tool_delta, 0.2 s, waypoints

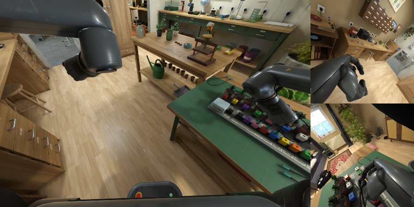R 567 365 245, 84 54 10, -4 23 -97, 0, tips 15 42 108, 24 50 109, 6 45 63, -14 43 56. L -254 182 371, -21 40 89, 90 -27 33, 5, tips 17 -31 108, 25 -61 109, 6 -44 75, -13 -40 66. Base. Head -1 47. Camera 527, 0 74 68, 100 0 0

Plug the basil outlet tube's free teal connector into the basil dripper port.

R503495489500501500500t503507496i500494496m500500500r500499501 L500500501500500500499t500500500i501500500m500500500r500500499 B500500500
